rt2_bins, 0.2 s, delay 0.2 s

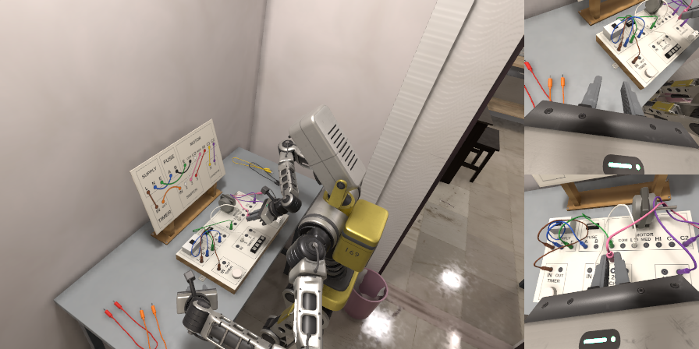R 347 4 980, 71 14 -69, 20 -98 0, 11. L 309 398 1017, 48 -57 -66, -77 -64 0, 36. Base. Camera -43 828 1960, 31 -71 -63, -86 -49 12

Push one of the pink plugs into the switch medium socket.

0 128 128 112 128 128 128 255 128 128 128 128 128 128 172 128 128 128
